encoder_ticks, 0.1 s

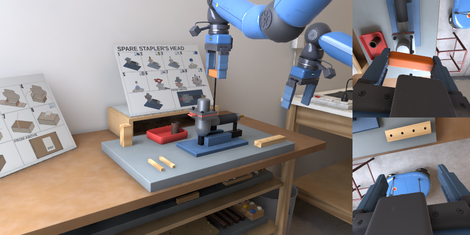R joints -8 4 109 -2 -102 9, 490 -165 203, 20 -1 -98, -3 -100 0, 94. L joints -16 44 65 0 -109 -91, 649 57 295, 0 0 -100, -96 29 0, 75. Torso joints 845. Base. Camera -100 740 419, 79 -56 -27, -57 -82 2
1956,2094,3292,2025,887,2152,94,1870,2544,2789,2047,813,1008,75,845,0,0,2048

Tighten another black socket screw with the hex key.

1956,2094,3292,2025,887,2152,94,1870,2543,2791,2047,811,1304,66,845,0,0,2048
